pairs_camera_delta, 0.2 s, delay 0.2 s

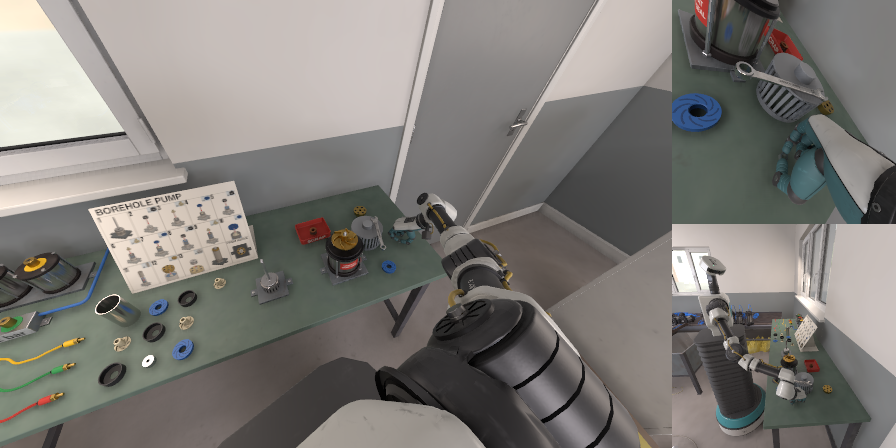R 258 72 919, 0 70 71, -87 -35 35, 3, tips 18 34 106, 18 58 108, 7 45 65, -10 41 58, -22 41 52. Base. Head -35 45. Camera 716, 0 -70 -71

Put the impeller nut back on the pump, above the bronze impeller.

position x=-33 y=-47 z=-50 rotation rx=+0.0 ry=-5.8 rz=-9.0 grip=-3 thumb thumb_x=+0 thumb_y=+3 thumb_z=-1 index index_x=+0 index_y=-4 index_z=-2 middle middle_x=+0 middle_y=+0 middle_z=+0 ring ring_x=+0 ring_y=+0 ring_z=+0 little little_x=+0 little_y=+0 little_z=+0 | base forward=+0 left=+0 turn_left=+0.0
